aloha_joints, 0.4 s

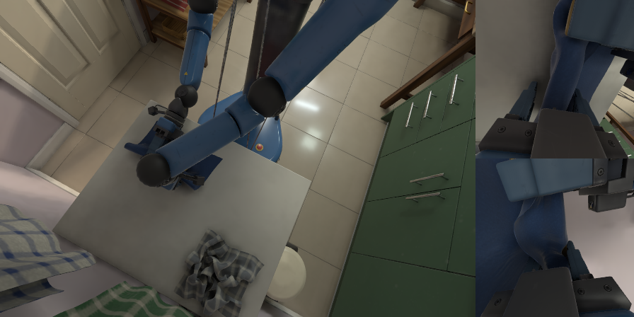R joints -18 -19 97 -81 -17 -5, 508 -150 828, 97 0 -25, 25 0 97, 42. L joints -28 34 57 7 -103 -61, 512 -47 813, -24 0 -97, -97 0 24, 63. Torso joints 678. Base. Camera 605 140 1521, -30 -6 -95, -45 89 8
[-0.497, 0.592, 0.994, 0.114, -1.797, -1.060, 0.67, -0.305, -0.325, 1.685, -1.407, -0.305, -0.090, 0.45, 0.678, 0.000, 0.000, 0.000]

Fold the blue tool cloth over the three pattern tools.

[-0.495, 0.591, 1.002, 0.130, -1.795, -1.062, 0.70, -0.306, -0.325, 1.685, -1.410, -0.305, -0.086, 0.39, 0.678, 0.000, 0.000, 0.000]
